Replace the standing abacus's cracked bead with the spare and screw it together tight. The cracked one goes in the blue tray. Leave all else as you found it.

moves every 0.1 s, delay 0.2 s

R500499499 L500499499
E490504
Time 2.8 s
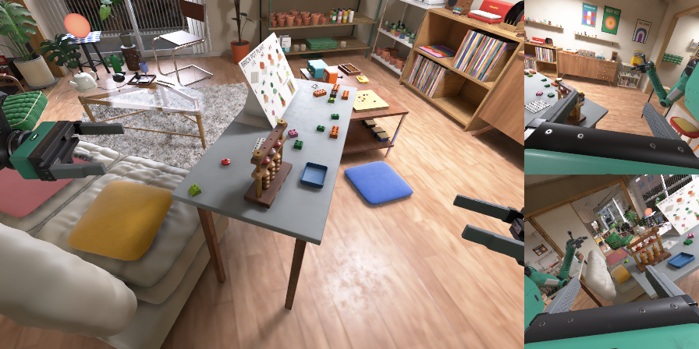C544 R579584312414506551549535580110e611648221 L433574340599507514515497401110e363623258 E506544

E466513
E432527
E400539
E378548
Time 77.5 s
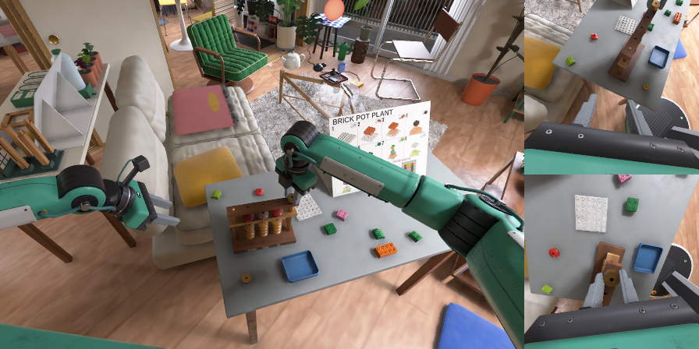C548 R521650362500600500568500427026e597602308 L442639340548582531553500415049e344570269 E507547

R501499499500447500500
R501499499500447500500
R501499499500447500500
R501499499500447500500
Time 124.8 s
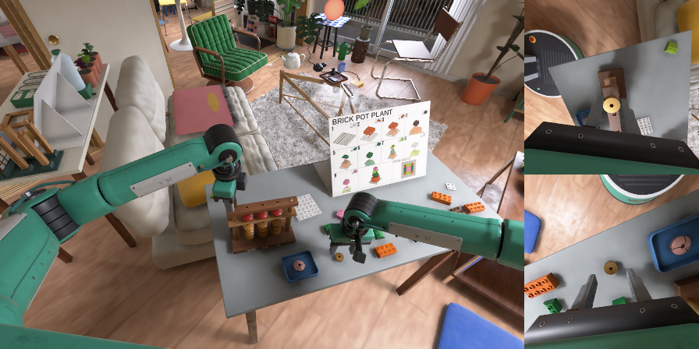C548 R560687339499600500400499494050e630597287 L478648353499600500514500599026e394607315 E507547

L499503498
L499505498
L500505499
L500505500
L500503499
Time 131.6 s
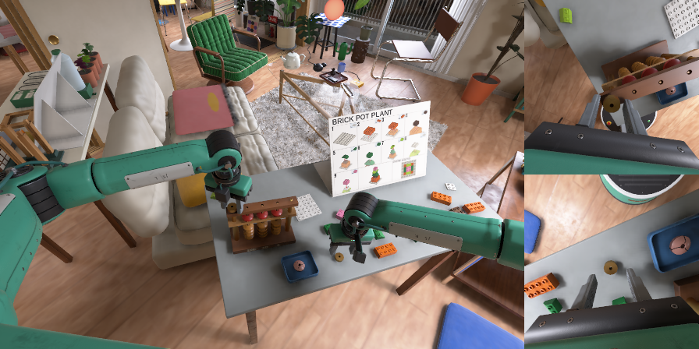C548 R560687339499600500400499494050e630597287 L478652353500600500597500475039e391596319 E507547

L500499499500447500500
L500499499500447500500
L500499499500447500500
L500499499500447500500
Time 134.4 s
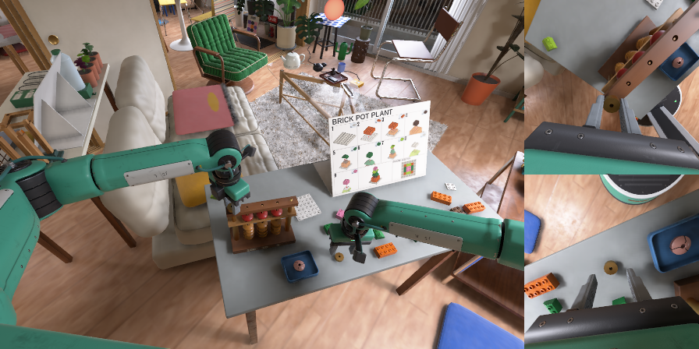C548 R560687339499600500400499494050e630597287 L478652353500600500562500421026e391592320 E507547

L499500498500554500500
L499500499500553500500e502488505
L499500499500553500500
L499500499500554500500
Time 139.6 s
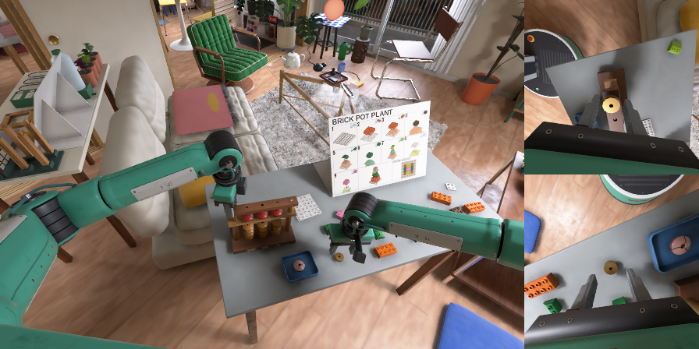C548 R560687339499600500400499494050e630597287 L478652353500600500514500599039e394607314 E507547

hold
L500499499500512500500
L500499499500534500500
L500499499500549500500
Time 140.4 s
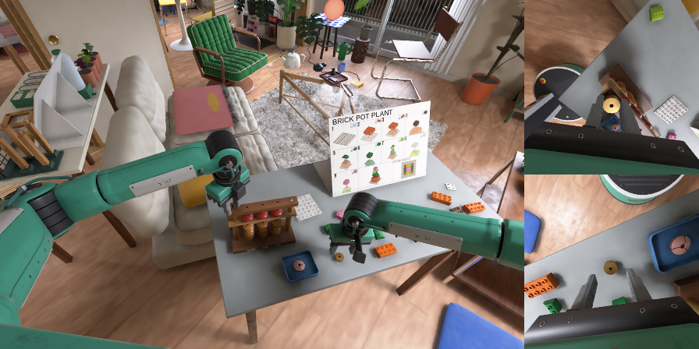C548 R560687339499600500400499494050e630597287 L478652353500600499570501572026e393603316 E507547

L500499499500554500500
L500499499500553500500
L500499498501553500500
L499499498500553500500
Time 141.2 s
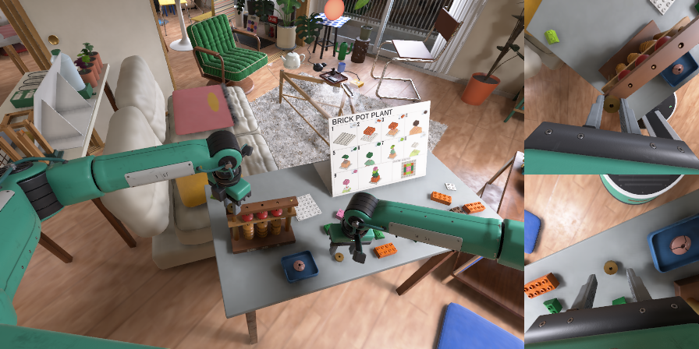C548 R560687339499600500400499494050e630597287 L478652353499600500569500428026e391593320 E507547

L499499499500553500500
L499499498500553500500
L499499498500554500500
L499499499500553500500
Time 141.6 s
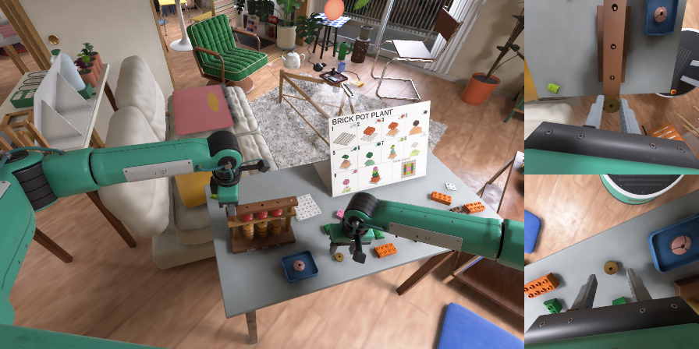C548 R560687339499600500400499494050e630597287 L478652353499600500496500400026e391588322 E507547

L499499499500553500500
L500499499500554500500
L500499499500554500500
L500499499500554500500
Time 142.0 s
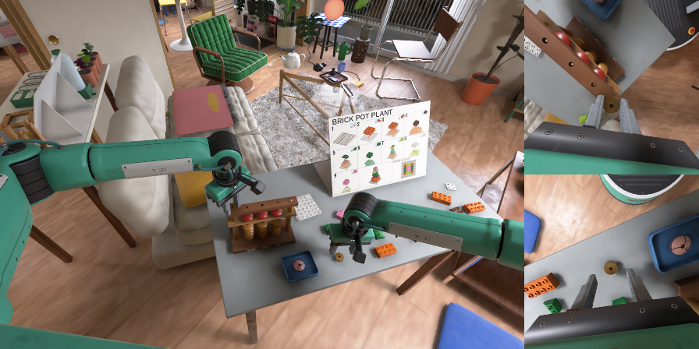C548 R560687339499600500400499494050e630597287 L478652353499600500425499433026e391584323 E507547

L500499499500553500500
L500499499500553500500
L500499499500553500500
L500499498500541500500
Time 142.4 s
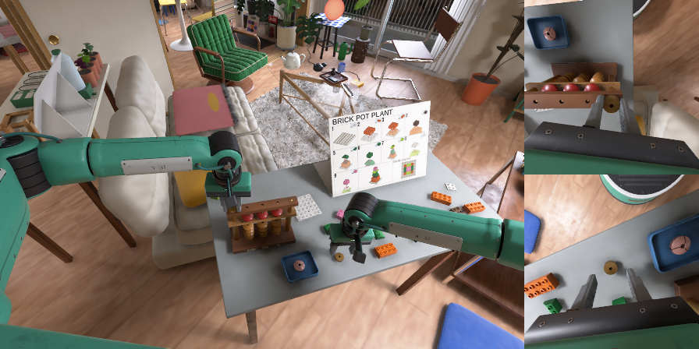C548 R560687339499600500400499494050e630597287 L478652353499600500400499508026e391581324 E507547

L500499498500520500500
hold
L500499498500501500500
hold
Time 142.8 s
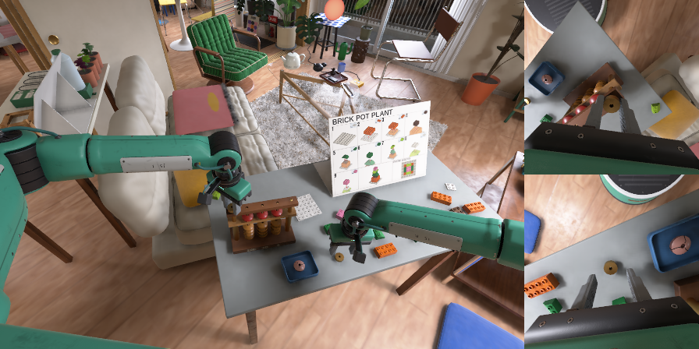C548 R560687339499600500400499494050e630597287 L478652353499600500421499561026e391578325 E507547

hold
L500499499500500500513
hold
hold
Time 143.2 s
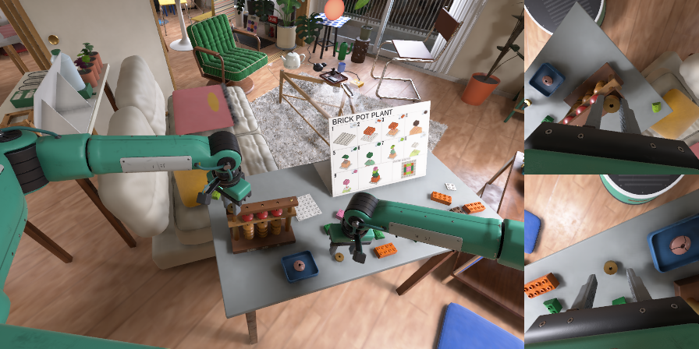C548 R560687339499600500400499494050e630597287 L478652353499600500421499562026e391578325 E507547

hold
L500500499500487500500
L500500499500466500500e501503500
L500499499500452500500
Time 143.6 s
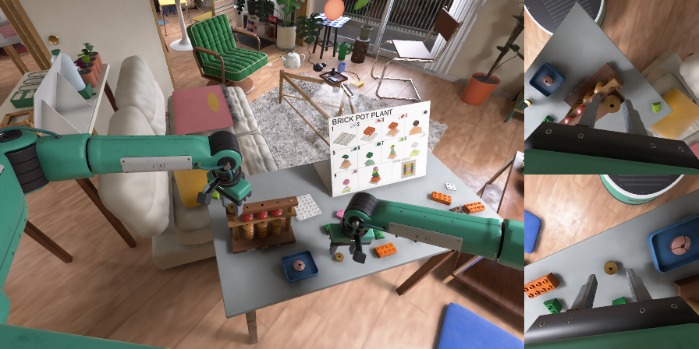C548 R560687339499600500400499494050e630597287 L478652353499600500421499562039e391578325 E507547

L500498499500447500500
L499499499500447500500
L499499499500446500500
L500500499500446500500
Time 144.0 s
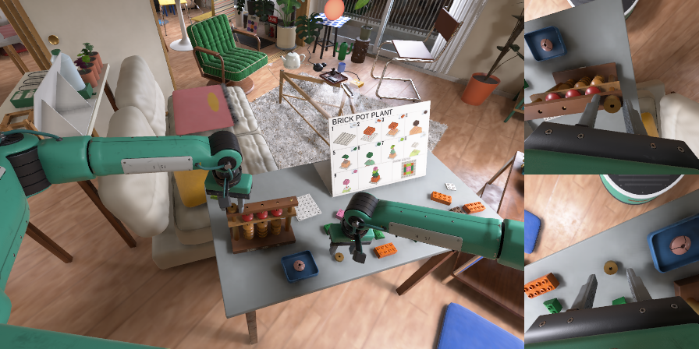C548 R560687339499600500400499494050e630597287 L478652353499600500400499503039e391581324 E507547

L500499499500447500500
L500499499500447500500
L499499499501446500500
L499500499501446500500
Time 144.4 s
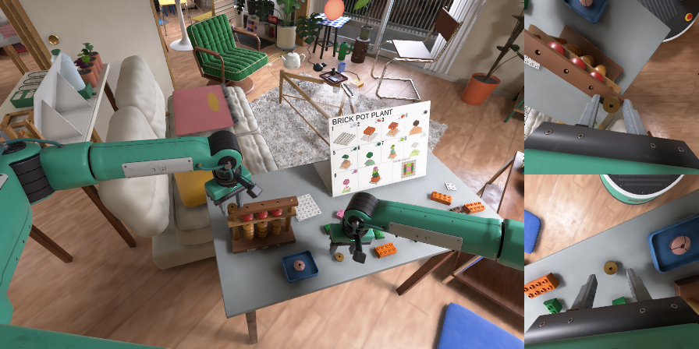C548 R560687339499600500400499494050e630597287 L478652353499600499428499430039e391585323 E507547

L500499499500447500500e501507498
L500499499500447500500
L500499499500446500500
L500500499500446500500
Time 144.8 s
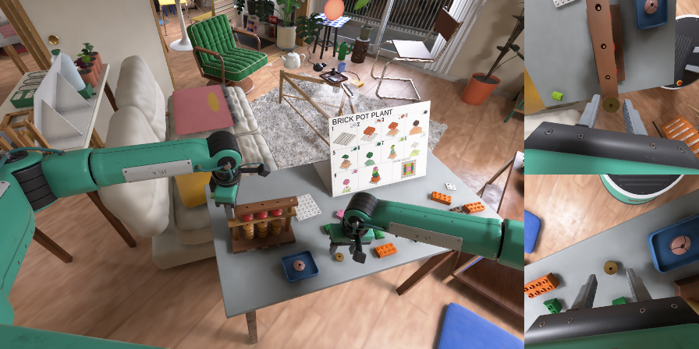C548 R560687339499600500400499494050e630597287 L478652353500600500501500400039e391588322 E507547

L500499499500447500500
L499499499500447500500
L499499499500447500500
L500499499500447500500
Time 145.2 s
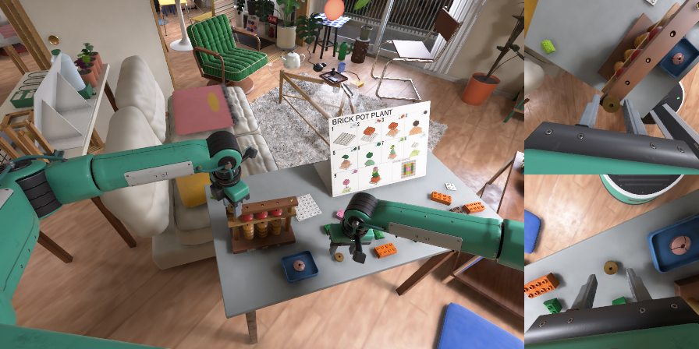C548 R560687339499600500400499494050e630597287 L478652353500600499573500431039e391593320 E507547

L500499499500447501500
L500499499500446501500
L500500499500447500500e503509497
L500500499500447500500
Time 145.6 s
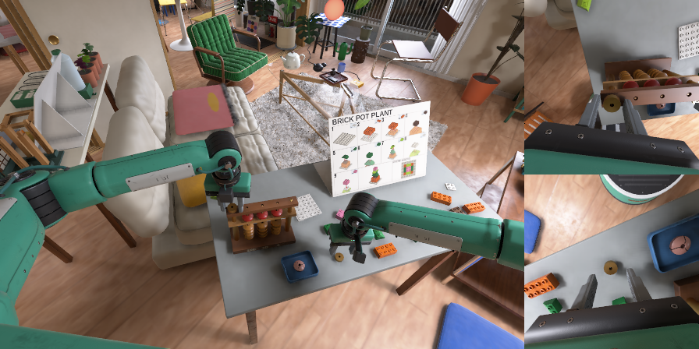C548 R560687339499600500400499494050e630597287 L478652353500600499600500505039e392598318 E507547

L500499499500446500500
L500499499500447500500
L499499499500447501500
L499499499500459501500
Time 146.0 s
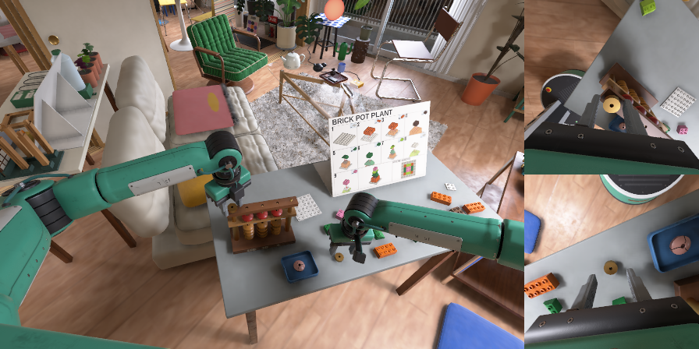C548 R560687339499600500400499494050e630597287 L478652353500600499565501576039e393603316 E507547

L500499499500480500500
hold
hold
L500499499501500500461
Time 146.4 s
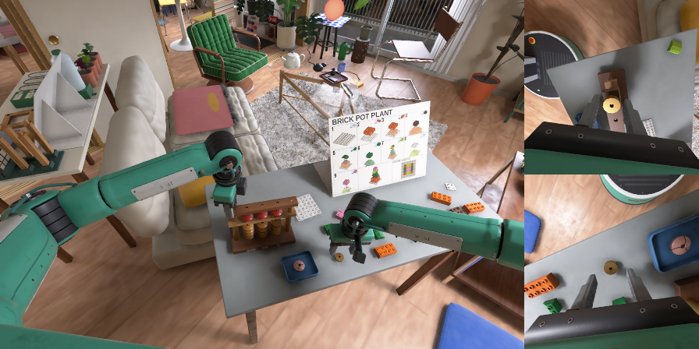C548 R560687339499600500400499494050e630597287 L478652353499600499514501599039e394607314 E507547

hold
hold
hold
L500499499500513500500
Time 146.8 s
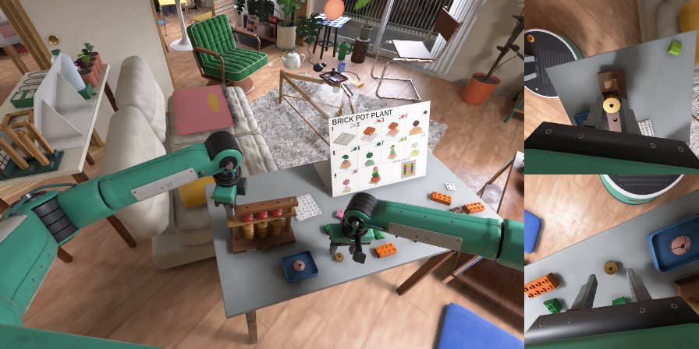C548 R560687339499600500400499494050e630597287 L478652353500600500513500599026e394607314 E507547

L500499499500534500500
L500500499500548500500
L500500499500552500500
L500500499500554500500
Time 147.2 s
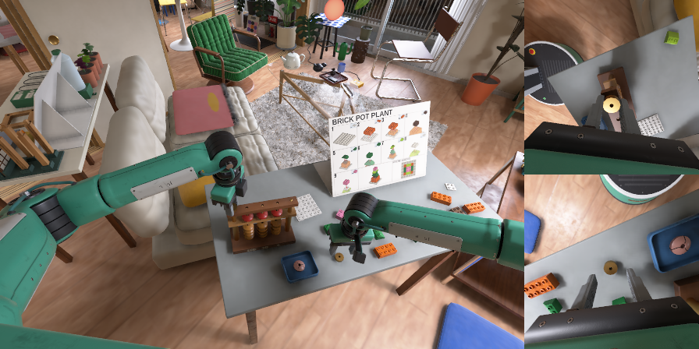C548 R560687339499600500400499494050e630597287 L478652353500600500536500593026e393606315 E507547

L500500499500553500500
L500500498500554500500
L500500498500554500500
L500500498500553500500
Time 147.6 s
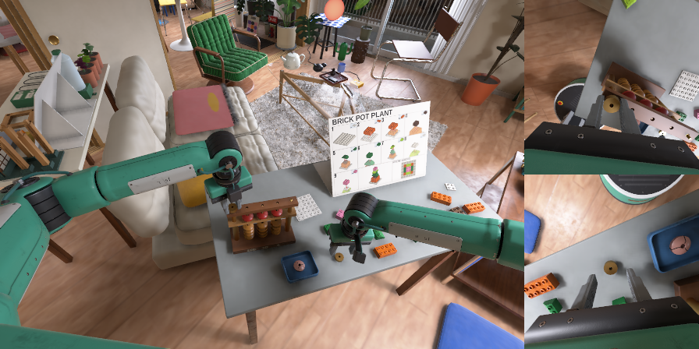C548 R560687339499600500400499494050e630597287 L478652353500600500592501539026e392600318 E507547

L500500498500553500500
L500500498500553500500
L499500498500553500500
L499500498500554500500
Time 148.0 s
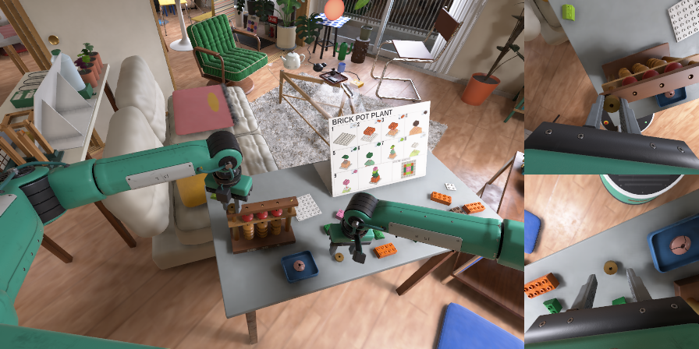C548 R560687339499600500400499494050e630597287 L478652353499600500592500461026e391595319 E507547

L499500498500554500500
L499500498500553500500e500488505
L499500498500553500500
L499500498500553500500
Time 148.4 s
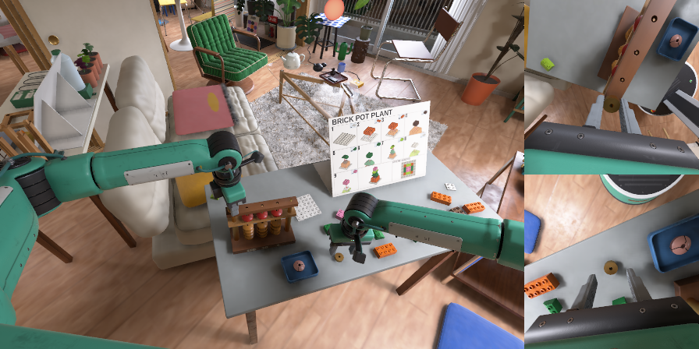C548 R560687339499600500400499494050e630597287 L478652353499600500536500407026e391591321 E507547

L499500499500554500500
L500500499500553500500
L500500499500554500500
L500500499500553500500
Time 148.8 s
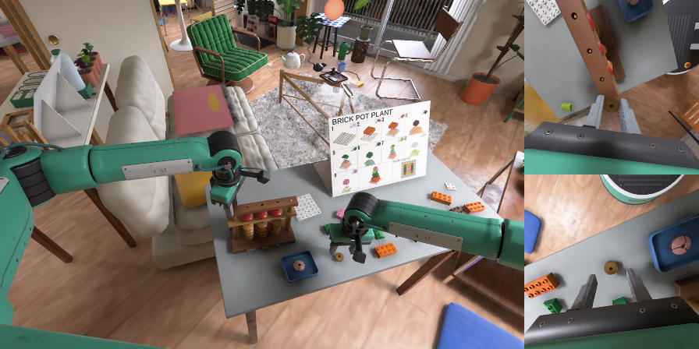C548 R560687339499600500400499494050e630597287 L478652353499600500457500410026e391586323 E507547

L500500499500553500500
L500500499500554500500
L500500499500554500500
L500500499500553500500
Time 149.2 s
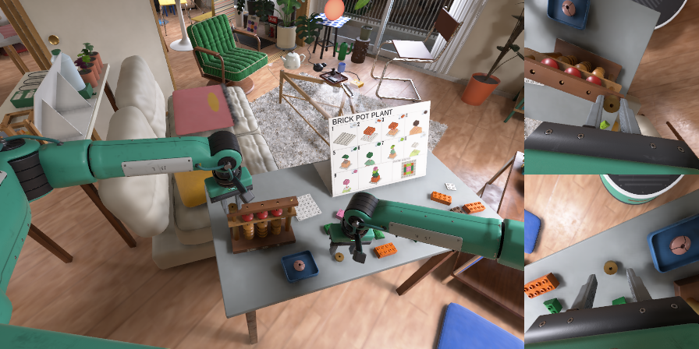C548 R560687339499600500400499494050e630597287 L478652353499600500405499468026e391582324 E507547

L500500499500553500500
L500500498500542500500
L500500498500520500500
hold
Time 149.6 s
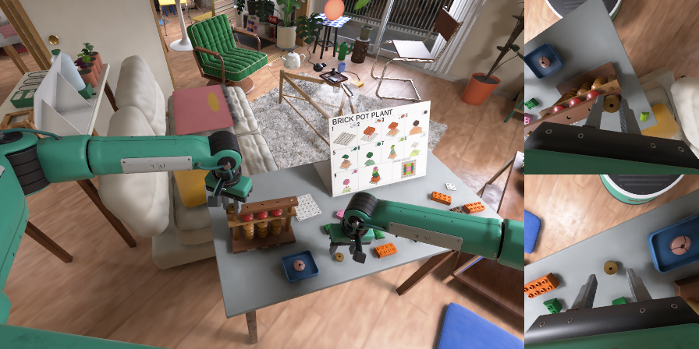C548 R560687339499600500400499494050e630597287 L478652353499600500412499547026e391579325 E507547

hold
L500500498500499500513
hold
L500499499
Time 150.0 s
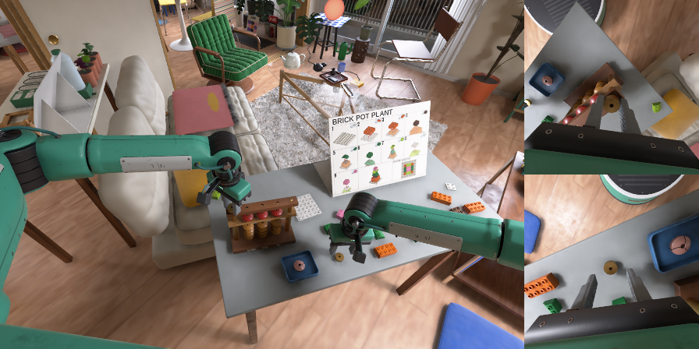C548 R560687339499600500400499494050e630597287 L478652353499600500421499562026e391578325 E507547

L500499500500500500500
L500499500500496500500
L500499499500478500500e502500501
L500499499500458500500
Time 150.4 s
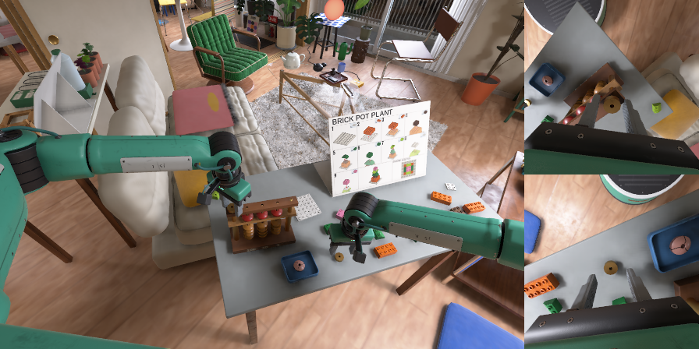C548 R560687339499600500400499494050e630597287 L478652353499600500421499561039e391578325 E507547

L500499499500448500500
L499499499500447500500
L499499499500447500500
L500499499500446500500
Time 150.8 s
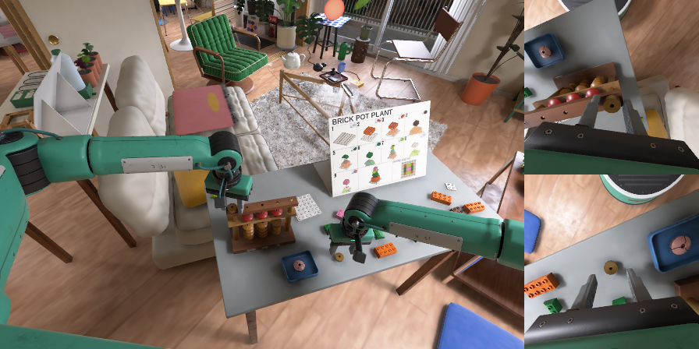C548 R560687339499600500400499494050e630597287 L478652353499600500401499513039e391580325 E507547

L500499499500446500500
L500499499501447500500
L499500499500447500500
L500499499500447500500
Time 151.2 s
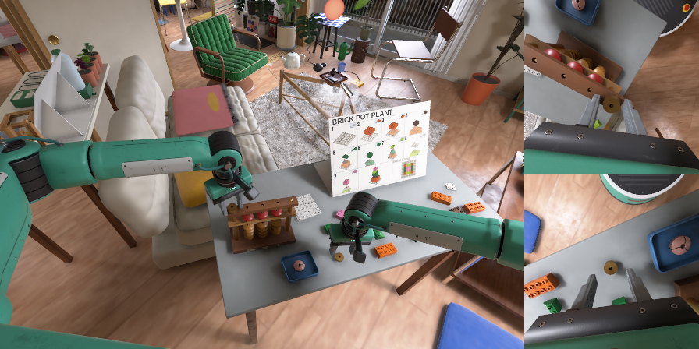C548 R560687339499600500400499494050e630597287 L478652353499600499422499438039e391584323 E507547

L500499499500446500500
L500499499501446500500e501507498
L499500499500447500500
L500499499500447500500
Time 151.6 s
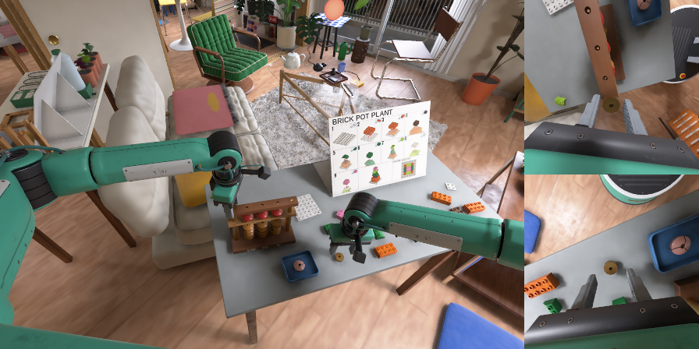C548 R560687339499600500400499494050e630597287 L478652353500600499491499400039e391588322 E507547

L500499499500447500500
L500499499500447500500
L499499499500446500500
L500500499500447500500
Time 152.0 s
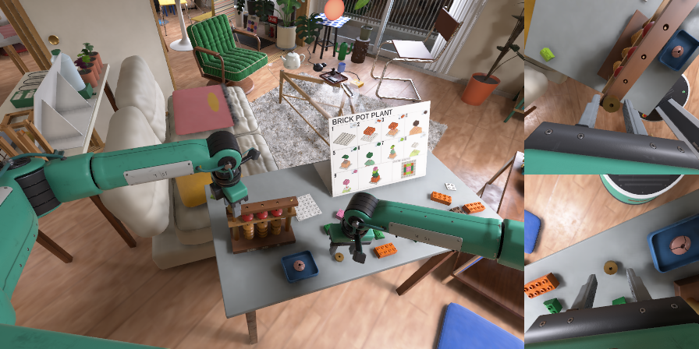C548 R560687339499600500400499494050e630597287 L478652353500600499565500424039e391592320 E507547

L500499499500447501500
L500499499500447501500
L500499499500446500500
L500500499500446500500
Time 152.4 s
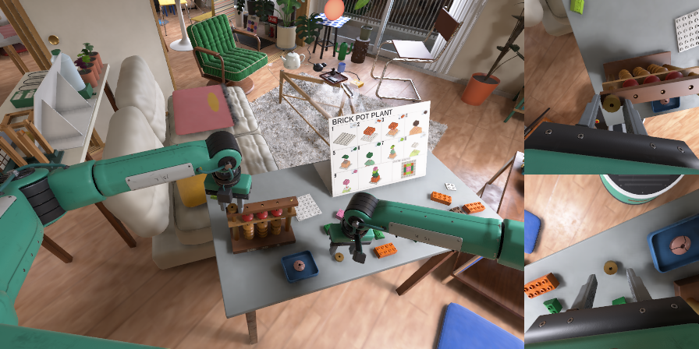C548 R560687339499600500400499494050e630597287 L478652353500600499600500495039e392597319 E507547

L499500499500447500500e504510497
L500499499500447500500
L500499499500447500500
L500499499500450500500
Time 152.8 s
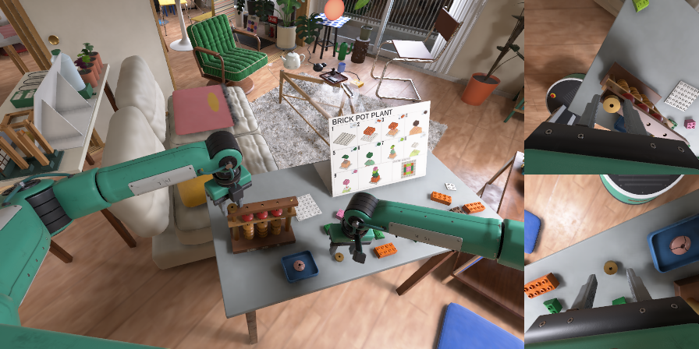C548 R560687339499600500400499494050e630597287 L478652353500600499573501568039e392602317 E507547

L499499499500469500500
L499499499500489501500
hold
L500499499500500500461
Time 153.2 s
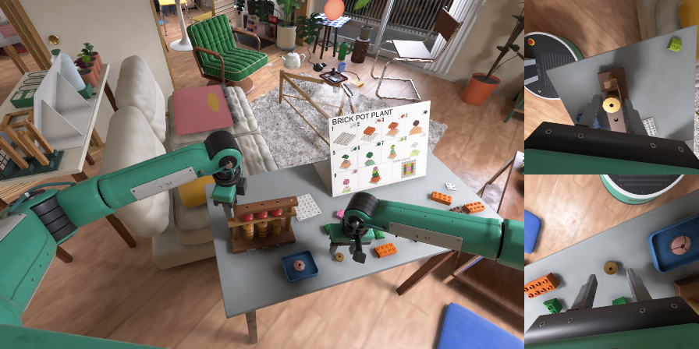C548 R560687339499600500400499494050e630597287 L478652353500600500515500599039e394607314 E507547

L500499499
hold
hold
L500499499500504500500
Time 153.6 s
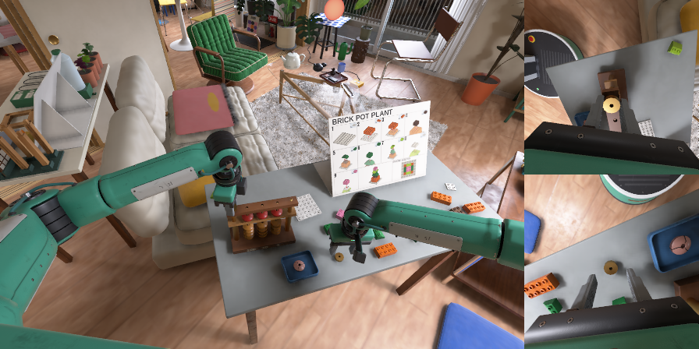C548 R560687339499600500400499494050e630597287 L478652353499600499513501599026e394607315 E507547

L500500499500523500500
L500500499500542500500
L500500499500551500500
L500500499500553500500
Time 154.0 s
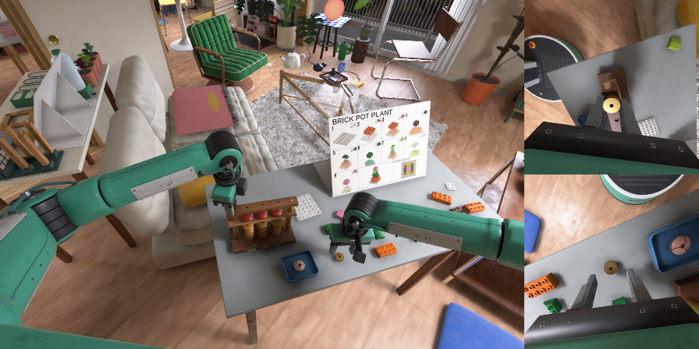C548 R560687339499600500400499494050e630597287 L478652353499600499528501596026e394606315 E507547

L500500498500553500500
L500500498500552500500
L500500498500553500500
L500500498500553500500
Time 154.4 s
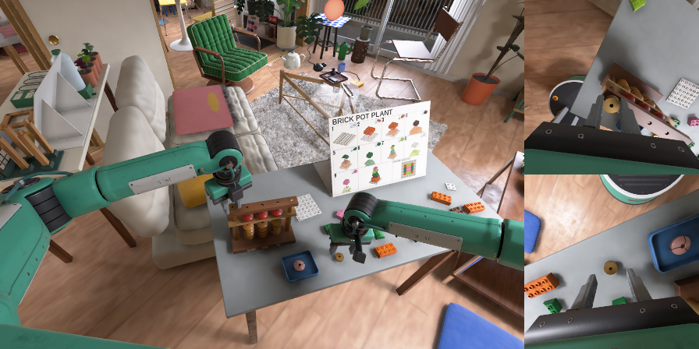C548 R560687339499600500400499494050e630597287 L478652353499600500587501549026e392600317 E507547

L500500498500552500500
L500500498500552500500
L499500498500553500500
L499500498500553500500
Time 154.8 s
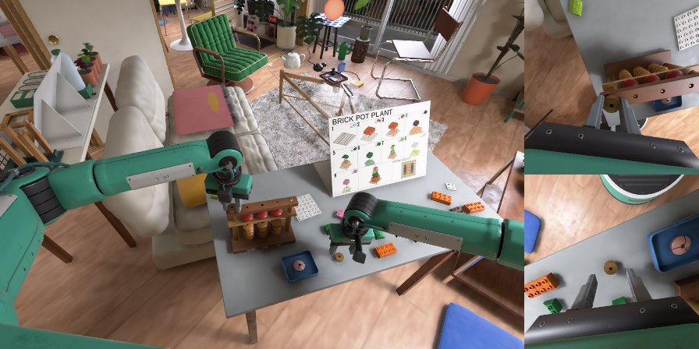C548 R560687339499600500400499494050e630597287 L478652353499600500596501472026e392595319 E507547

L499500498500553500500e500487505
L499500498500552500500
L499500498500552500500
L499500498500553500500
